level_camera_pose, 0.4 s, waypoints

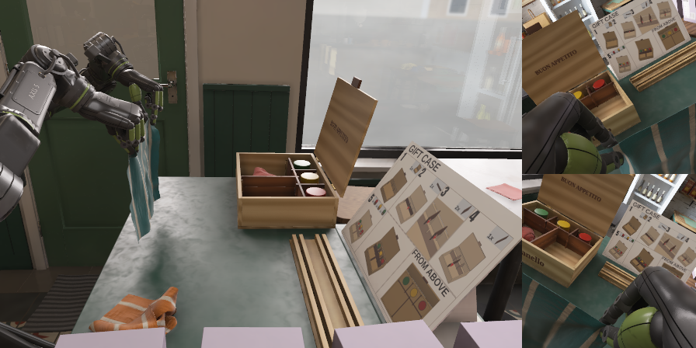R -259 275 782, 11 96 27, 98 -15 15, 0, tips 11 42 123, 17 50 125, 6 45 63, -10 43 56, -22 42 51. L -275 271 986, 15 96 -25, -99 16 0, 0, tips 16 -39 125, 18 -52 126, 6 -45 63, -10 -43 56, -22 -41 51. Base. Camera 1347, 1 38 92, 100 -4 0
R435569446511596527598485515000t500500500i500500500m500500500r500500500l500500500 L431568497515596475401516500000t500500500i500500500m500500500r500500500l500500500 B500500500

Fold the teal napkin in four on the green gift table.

R432574445509596527598487516000t506516494i504480491 L428573496513596475401514500000t501480492i502518492
